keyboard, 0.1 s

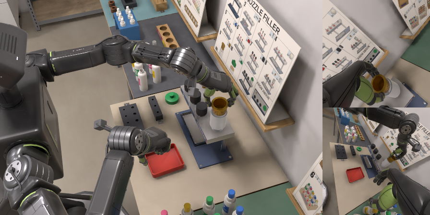R -72 835 577, -1 100 0, 56 1 83, 45, tips 15 17 124, 24 77 125, 7 77 125, -10 40 65, -21 39 59. L 152 847 785, 9 99 8, -100 9 -2, 49, tips 15 -13 124, 24 -76 126, 6 -76 125, -10 -42 56, -22 -41 51. Base. Camera 1151, -4 74 67, 100 5 0

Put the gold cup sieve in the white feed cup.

L> f1 k1 j1 x15
